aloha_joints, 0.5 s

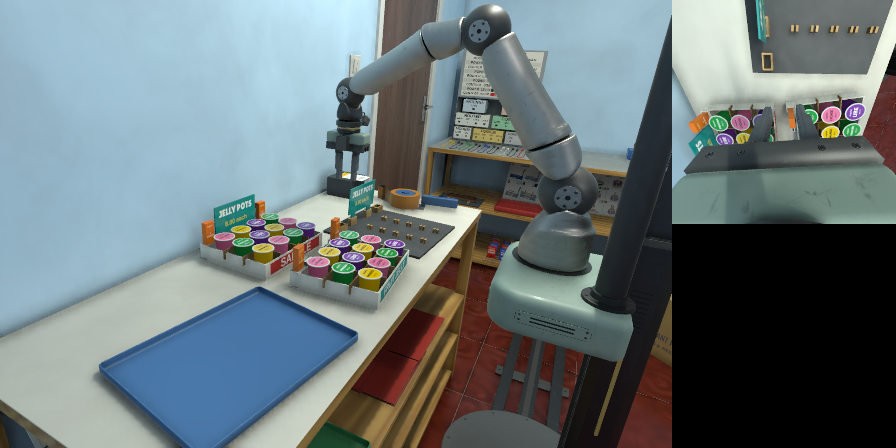R joints -4 29 -10 91 6 60 -99, 586 -27 962, 0 0 -100, -100 -3 0, 34. Torso joints 468. Base. Camera 50 1029 1262, 44 -83 -35, -87 -48 4
[-0.077, 0.507, -0.174, 1.596, 0.100, 1.045, -1.730, 0.31, 0.468, 0.000, 0.000, 0.000]

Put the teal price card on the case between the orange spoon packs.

[0.148, 0.641, -0.220, 1.381, 0.142, 1.139, -1.901, 0.31, 0.468, 0.000, 0.000, 0.000]
